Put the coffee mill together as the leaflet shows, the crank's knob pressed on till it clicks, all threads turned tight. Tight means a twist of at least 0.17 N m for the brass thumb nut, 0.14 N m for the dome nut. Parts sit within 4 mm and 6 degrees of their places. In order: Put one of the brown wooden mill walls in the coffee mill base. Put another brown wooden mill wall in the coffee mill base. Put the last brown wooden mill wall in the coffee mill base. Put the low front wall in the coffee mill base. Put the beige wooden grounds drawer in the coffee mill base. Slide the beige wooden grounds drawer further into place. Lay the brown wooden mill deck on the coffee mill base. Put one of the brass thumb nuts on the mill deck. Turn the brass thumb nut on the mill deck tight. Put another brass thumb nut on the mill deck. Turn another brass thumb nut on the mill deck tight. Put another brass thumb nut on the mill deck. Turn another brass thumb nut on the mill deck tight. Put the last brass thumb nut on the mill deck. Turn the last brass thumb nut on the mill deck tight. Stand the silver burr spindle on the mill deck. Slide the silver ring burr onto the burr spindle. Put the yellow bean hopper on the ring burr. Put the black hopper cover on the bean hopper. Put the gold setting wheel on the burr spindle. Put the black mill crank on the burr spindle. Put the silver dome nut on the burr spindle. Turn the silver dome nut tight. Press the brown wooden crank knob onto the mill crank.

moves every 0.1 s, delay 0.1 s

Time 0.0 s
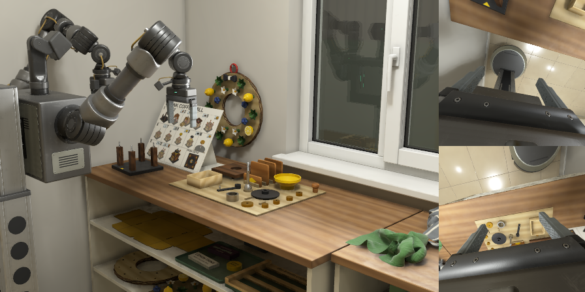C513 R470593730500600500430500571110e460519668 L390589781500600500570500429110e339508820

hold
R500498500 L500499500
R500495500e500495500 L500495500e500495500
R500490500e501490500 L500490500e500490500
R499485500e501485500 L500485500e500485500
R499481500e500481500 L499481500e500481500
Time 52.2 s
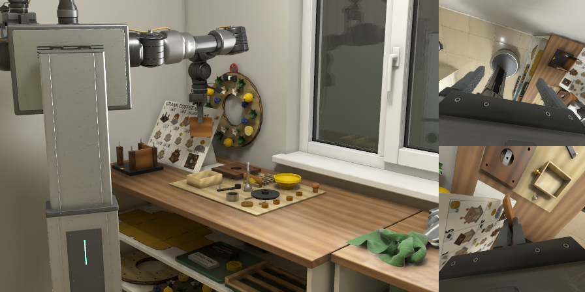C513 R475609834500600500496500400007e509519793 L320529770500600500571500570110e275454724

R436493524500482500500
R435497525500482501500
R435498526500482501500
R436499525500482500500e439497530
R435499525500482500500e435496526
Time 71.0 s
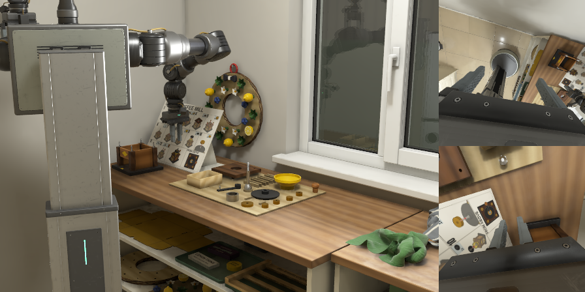C513 R461632827500600500424500435023e504529798 L320529770500600500571500570110e275454724

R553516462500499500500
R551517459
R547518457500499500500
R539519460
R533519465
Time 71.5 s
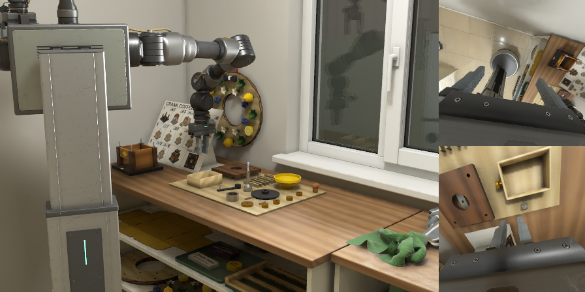C513 R488642806500600500425500434023e524533775 L320529770500600500571500570110e275454724

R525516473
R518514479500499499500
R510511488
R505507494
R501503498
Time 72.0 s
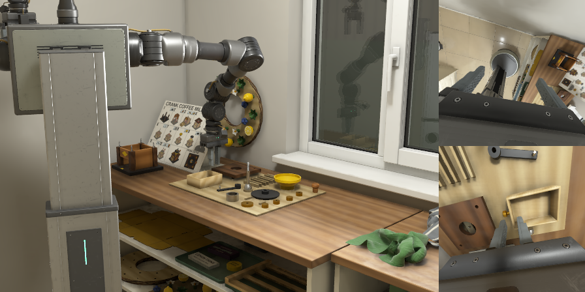C513 R496648797500600501426501433023e529535768 L320529770500600500571500571110e275454724

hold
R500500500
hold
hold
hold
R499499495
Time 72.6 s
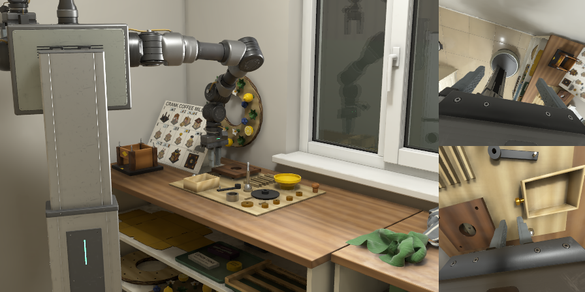C513 R497649797500600500426501433023e529535768 L320529770500600500571500570110e275454724

R497498488
R496498480
R495499475
R497500482
R498501492
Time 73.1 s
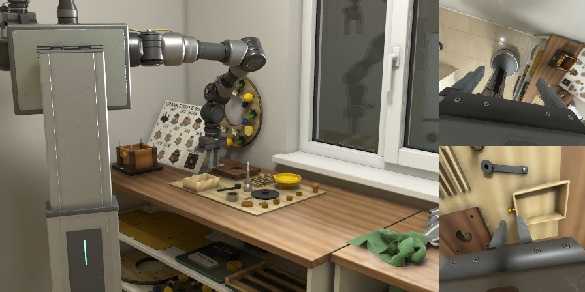C513 R495648788501600501426501433023e531534763 L320529770500600500571500570110e275454724

R499502494499501501500
R498502492
R499500494500500500500
R499499497
hold
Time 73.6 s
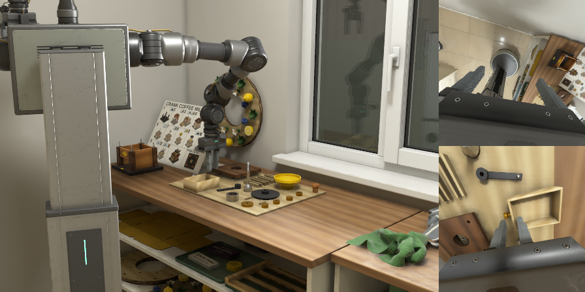C513 R495649785500600500425500433023e531534762 L320529770500600500571500570110e275454724

R500500500
hold
hold
hold
hold
R500504500
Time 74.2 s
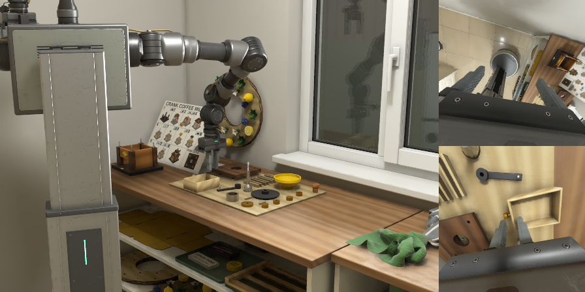C513 R495649785500600500425500433023e531534762 L320529770500600500571500570110e275454724

R499510501
R499516501
R499519501
R500515500
R500509499
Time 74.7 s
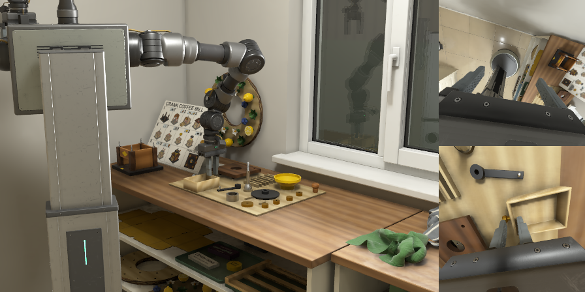C513 R494656785500600500425500433023e529538767 L320529770500600500571500570110e275454724

R501504499
hold
hold
R499500500500500500477
hold
hold
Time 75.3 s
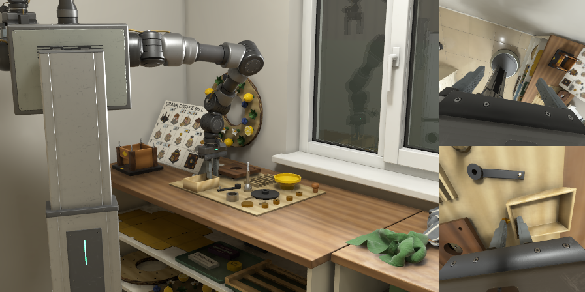C513 R494657785500600500425500434023e528538767 L320529770500600500571500570110e275454724

hold
hold
hold
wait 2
R500496500
R500491500
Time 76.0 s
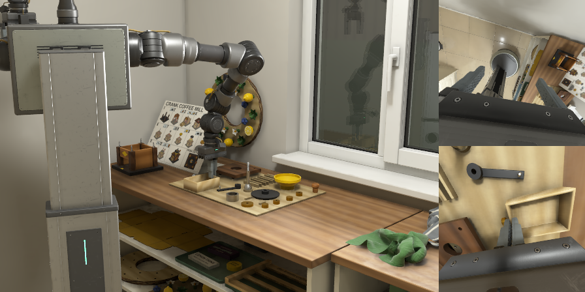C513 R494657785500600500425500433004e529538767 L320529770500600500571500570110e275454724

R499481501500499500500
R497472503500497500500
R491468510500492500500
R485469518500487500500
R476473526499480500500
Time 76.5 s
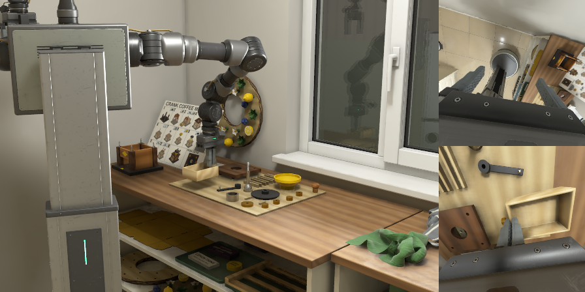C513 R492645788500600501431500428004e531534763 L320529770500600500571500570110e275454724

R469476533499474500500
R463480537500469500500
R461482537500467499500
R457483535500466500500
R454484534500464500500
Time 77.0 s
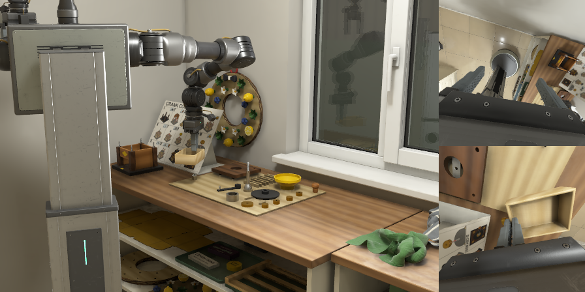C513 R471632807500600500483500401004e518533783 L320529770500600500571500570110e275454724

R450483533500461500500
R446482532500458500500e454489544
R442481528500457500500
R440481525500456500500
R437481520500455500500
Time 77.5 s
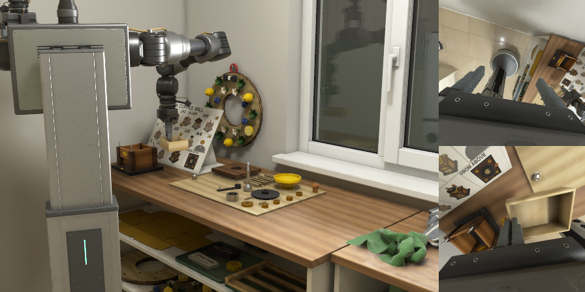C513 R441623823500600500558500419004e493528805 L320529770500600500571500571110e275454724

R437482515500456500500
R436484510501456500500e442487524
R435486506500456501500e441485519
R434489501500456501500 Le499500499
R435493496500457500500
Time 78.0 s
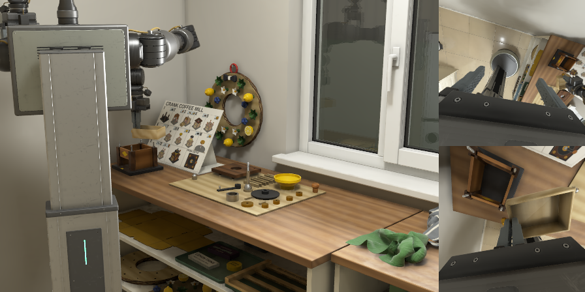C513 R407615827500600500599500488004e461521816 L320529770500600500571500570110e275454724

R438501493500460500500
R443511491500464500500
R450521491500469501500
R459531490500474500500
R468541492501480500500
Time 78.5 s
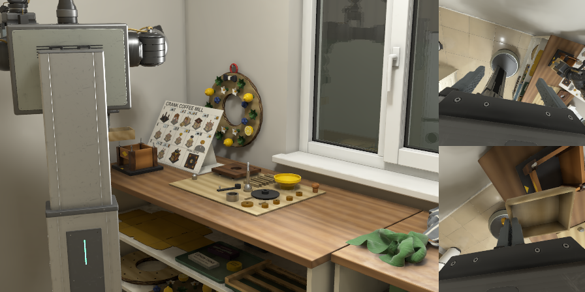C513 R378623821501600499587500549004e431526817 L320529770500600500571500571110e275454724

R478547494501486501500
R487550496500492501500
R494547498501496500500
R498539499501498500500
R499529499
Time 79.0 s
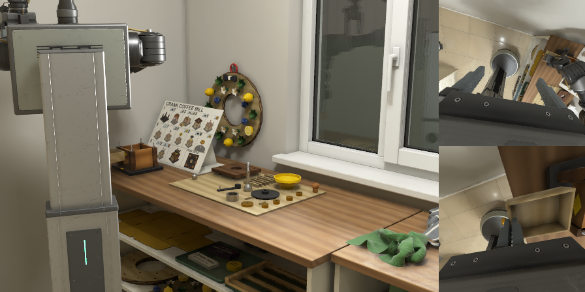C513 R370647819500600500578500562004e420543813 L320529770500600500571500570110e275454724

R500518500
R500511499
R501505500
hold
hold
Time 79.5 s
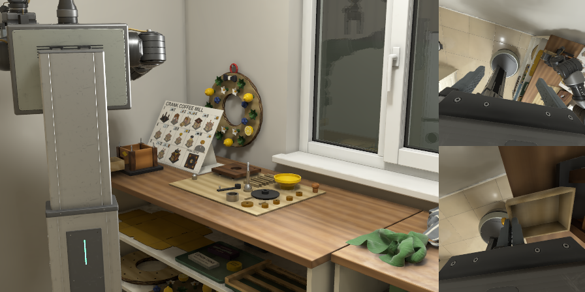C513 R370653819500600500578500562004e419547812 L320529770500600500571500570110e275454724

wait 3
R501500501
R503502502
R507503504
R509504505
R510503506
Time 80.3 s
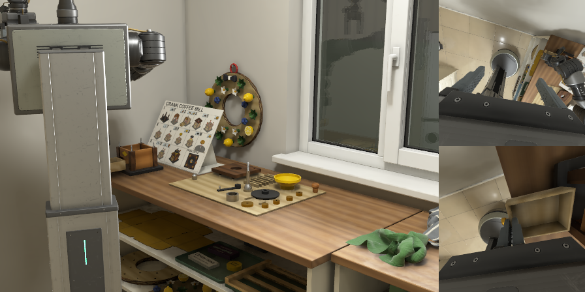C513 R372654821500600500578500562004e421548812 L320529770500600500571500570110e275454724

R509502506
R507500505
R506500504500499499500
hold
hold
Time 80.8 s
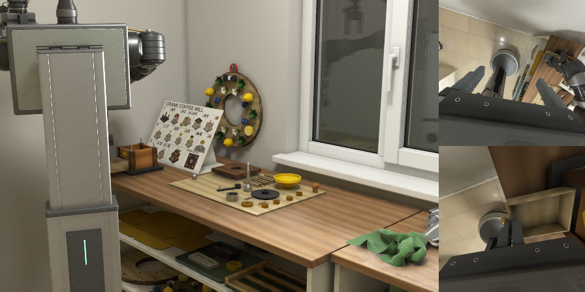C513 R374655822499600499578501562004e423548813 L319529770500600500571500571110e275454724

hold
hold
hold
R505500502
R503500500
R500499498
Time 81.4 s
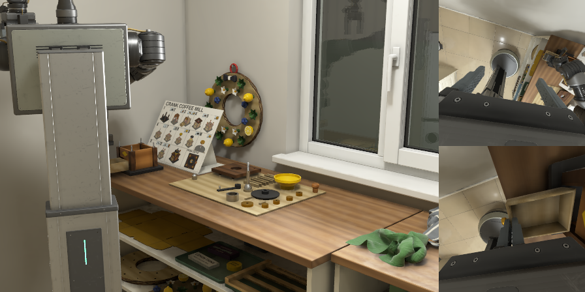C513 R374655822499600499578501562004e423548813 L319529770500600500571500571110e275454724

R496499496
R494498496
R495499496
R496499498
hold
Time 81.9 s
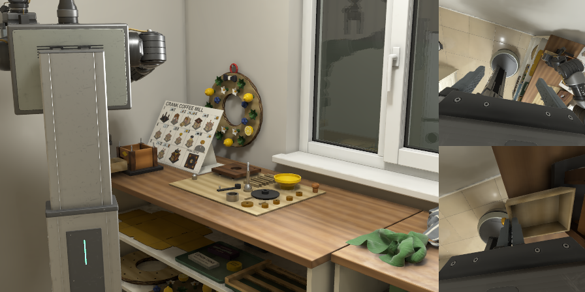C513 R373654821500600500578500563004e421548812 L320529770500600500571500570110e275454724

hold
hold
hold
hold
R502500501
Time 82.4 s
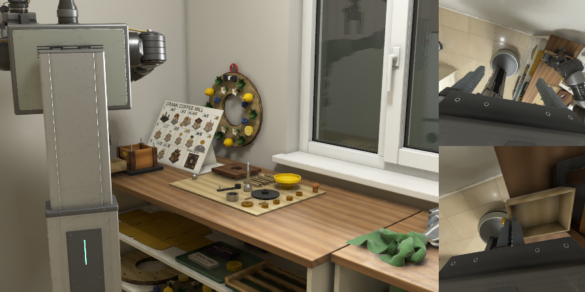C513 R372654820500600500578500563004e420548812 L320529770500600500571500570110e275454724

R504501502
R507501504
R509501506
R507500505
R505500503
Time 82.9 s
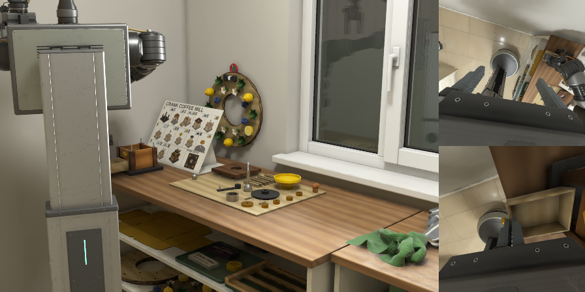C513 R375655822500600500578500563004e423548813 L320529770500600500571500571110e275454724

hold
hold
hold
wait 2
R503499503
R507499506e501496502
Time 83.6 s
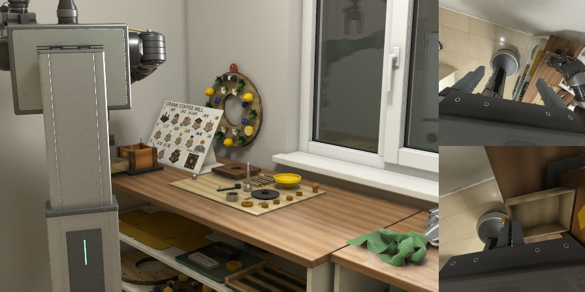C513 R376655823500600500578500563004e424548813 L320529770500600500571500571110e275454724

R514500511
R520500515
R524499518
R525499519
R522500517
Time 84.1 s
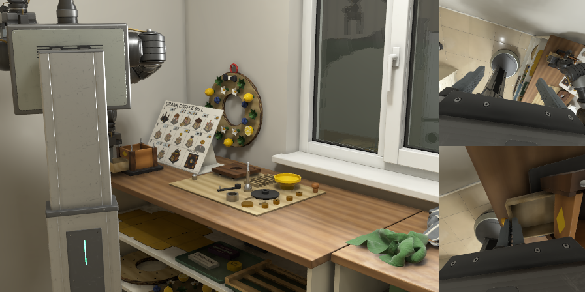C513 R385655830500600500578500563004e431546815 L320529770500600500571500570110e275454724

R518500513
R512500509
R507500505500500499512
hold
hold
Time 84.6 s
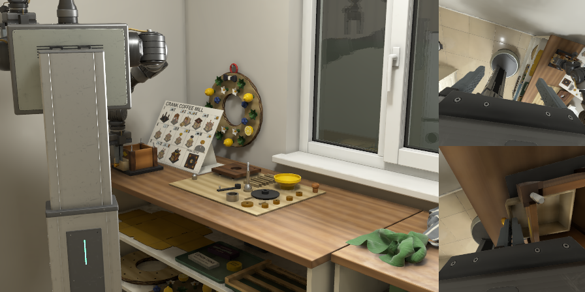C513 R392655836500600500578500563004e434546815 L320529770500600500571500571110e275454724

hold
R500500500
hold
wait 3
R500496500
R500492499
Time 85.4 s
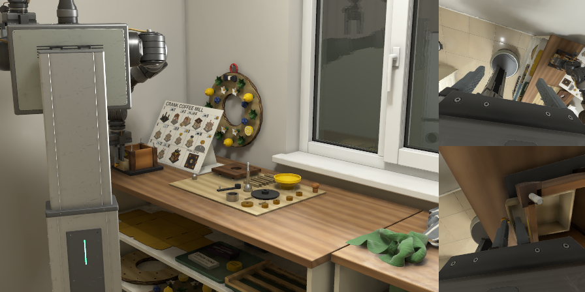C513 R392655836501600500578500563016e434546815 L320529770500600500571500570110e275454724

R497488498
R492488496
R484491492500500501500
R478498487
R478507485
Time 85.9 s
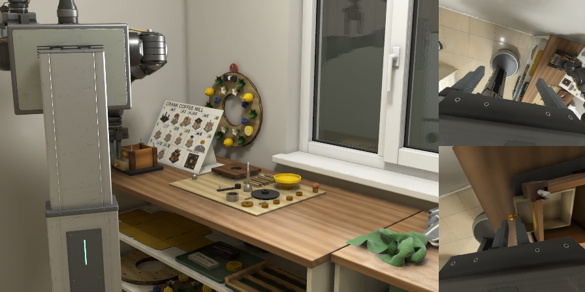C513 R386650833500600500578500563016e431543815 L320529770500600500571500570110e275454724

R482514487
R491516494
R501514500
R509510507
R514505510
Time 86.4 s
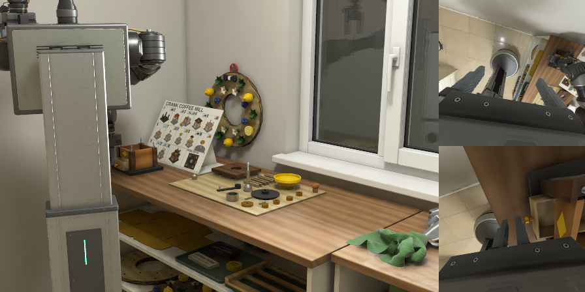C513 R383657830500600500578500563016e427548814 L320529770500600500571500570110e275454724

R515502511
R513500509
R507500506
R504500504
R501500500
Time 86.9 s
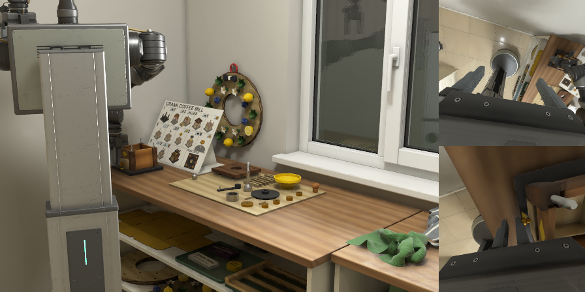C513 R388657834500600500578500563016e431548814 L320529770500600500571500570110e275454724

R498499498
R497499498
R497499498
hold
hold
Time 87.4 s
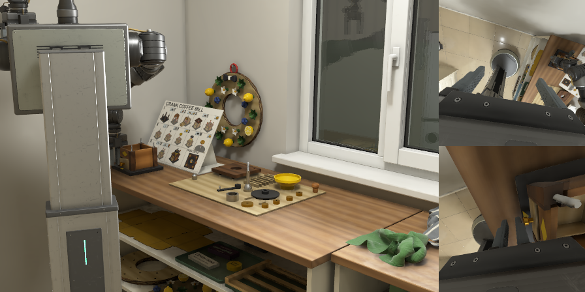C513 R387657834500600500578500563016e430548814 L320529770500600500571500571110e275454724

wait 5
R500500499
hold
hold
hold
R500496500
R500491500
R500481500
R500471500
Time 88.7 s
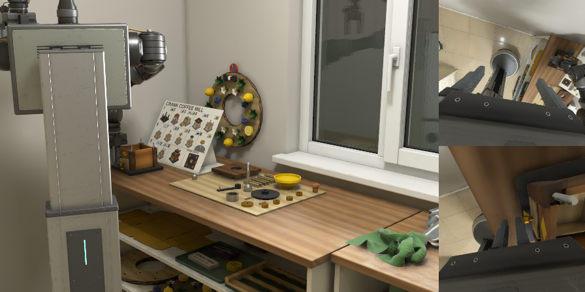C513 R387656833500600500578500563016e431547815 L320529770500600500571500570110e275454724

R501463500e507470506
R503460499500502500500
R510460498500507500500
R518464496500513500505
R529471495500521500500
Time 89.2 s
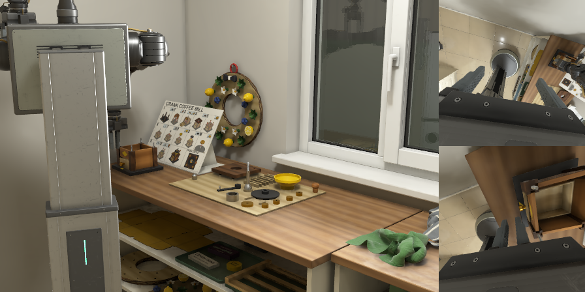C513 R390635833500600500582500557016e441530818 L320529770500600500571500571110e275454724

R537478494499527500521
R545485492499532500500
R552491491500537500517
R560496489499543500500e559499488
R565500488499547500514
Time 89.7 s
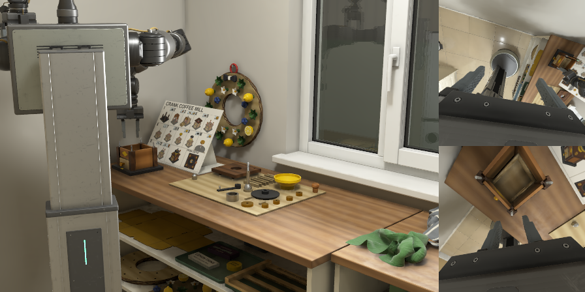C513 R413626830499600501600500503052e468527815 L320529770500600500571500570110e275453724

R567503488500548500500
R568505487500549499500
R567505488499549500500
R567505488499549500500
R568506488500549500500
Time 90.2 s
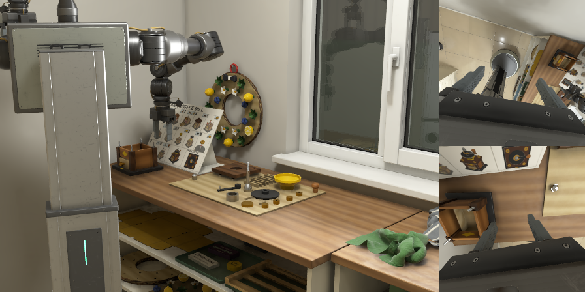C513 R445627825500600500571500430065e495530804 L320529770500600500571500570110e275453725

R566507488500548499500e544501461
R566510487500548499500e539502460
R562514489500545500500e532505463
R561521489500544500500e526506466
R557526490500541500500e520507471
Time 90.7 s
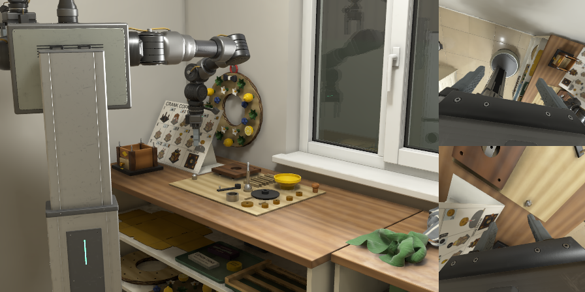C513 R484633819500600500482500402065e521532780 L320529770500600500571500570110e275454724

R550528491500536500500e512508481
R542530493500530500500e506508490
R531527494500523500500
R522521496500516499500
R514515497500510499500
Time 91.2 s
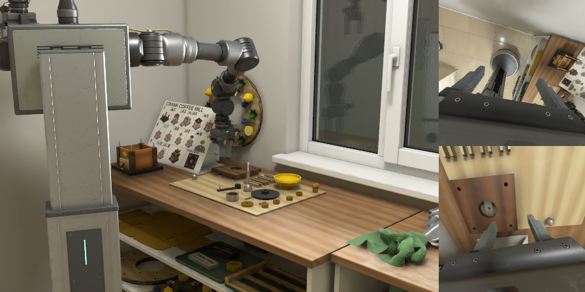C513 R507648815500600499431499427065e525537774 L320529770500600500571500570110e275454724

R506510499501505500500
R502504500
hold
R500500500500500500500
hold
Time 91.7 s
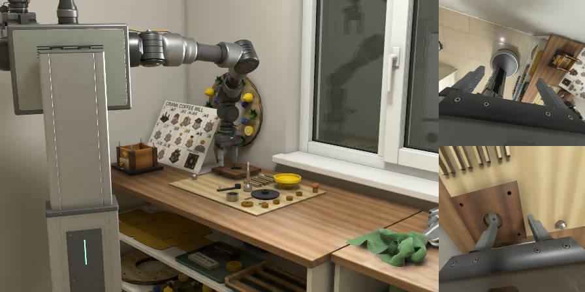C513 R510652815500600500426500432065e524538774 L320529770500600500571500570110e275454724

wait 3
R499504500
R499509499
R500515499
R500519499
R500516500
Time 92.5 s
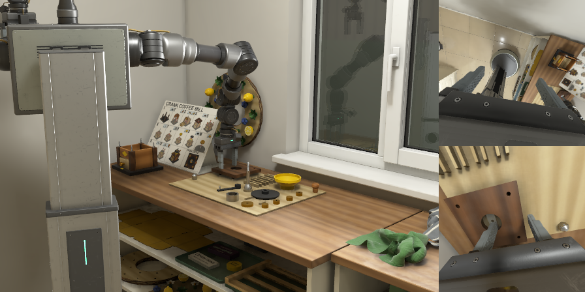C513 R510657814500600500426500432065e522541777 L320529770500600500571500570110e275454724

R500509500
R500503499
hold
hold
R500500500500500500460
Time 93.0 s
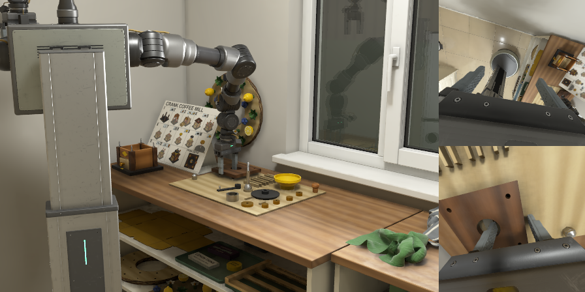C513 R510660814500600500426500432065e522542777 L320529770500600500571500570110e275454724

R500500501500500500460
R500500500500500500460
R500500500500500500490
R500500500500500500490
R500500500500500500490
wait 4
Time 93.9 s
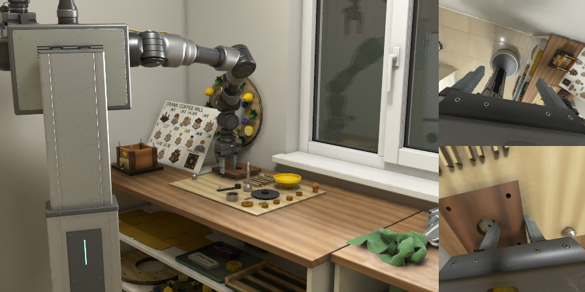C513 R510660814500600500426500432050e521542777 L320529770500600500571500570110e275454724

R500496500
R499491500
R499479500
R499467500
R498455501
R497449501
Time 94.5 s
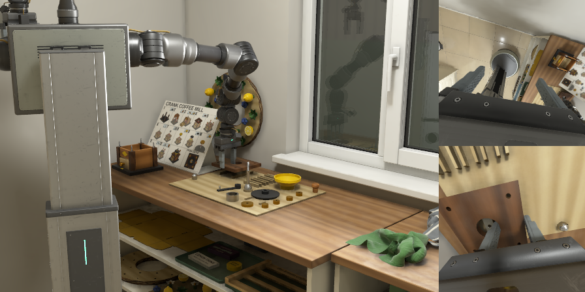C513 R509650815500600500426500432050e526536772 L320529771500600500571500570110e275454724

R496445502
R495443503
R495442503
R495443503
R496458502
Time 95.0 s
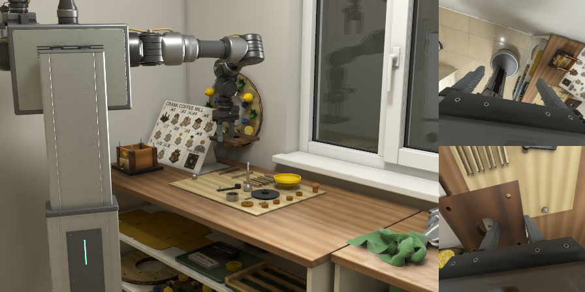C513 R507620816500600500426500432050e531529764 L320529770500600500571500571110e275454724

R497475502
R497484502
R497485502
R497485502e499491502 Le500500501
R496485502e498487503 Le500500501
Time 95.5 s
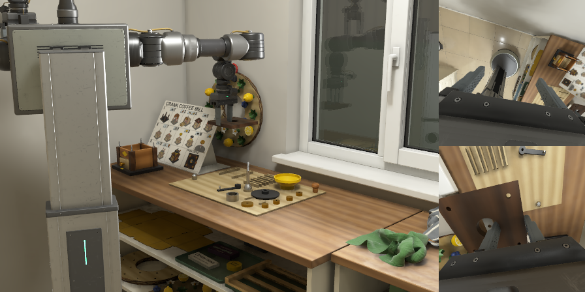C513 R506608817500600500426500432050e531526764 L320529771500600500571500570110e275454724

R496483502e498484503 Le499500500
R490475505e495477506
R481464511e491468513
R471462518500501499500e483461523
R462471522
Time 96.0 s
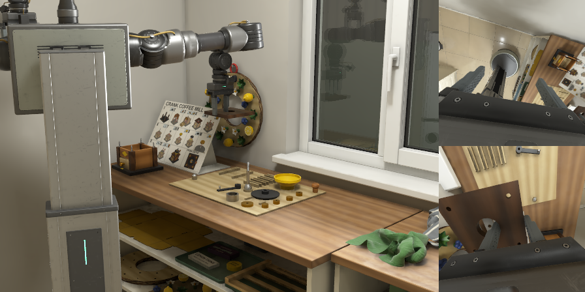C513 R501597819499600500426500432050e528517767 L320529770500600500571500570110e275454724

R452482527500501500500
R446494531501501500500
R443503533501501500500
R443509533
R443515533501501501500
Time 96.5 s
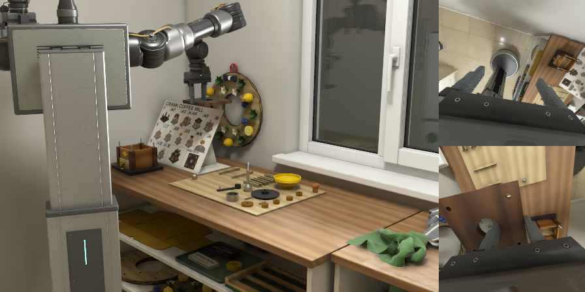C513 R472590835501600499425500434050e505501792 L320529770500600500571500570110e275454724

R445520532501502500500e454513540
R445525532
R447529531501501500500
R450534530501501501500
R454537527501501501500
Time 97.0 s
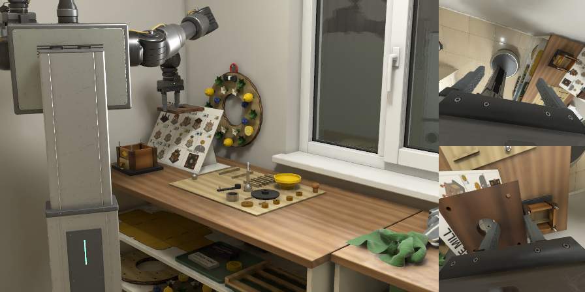C513 R443603851501600499423500436050e477510811 L320529770500600500571500571110e275453724

R461537523501501500500
R468535520
R477531515501501500500
R486526509
R493519505
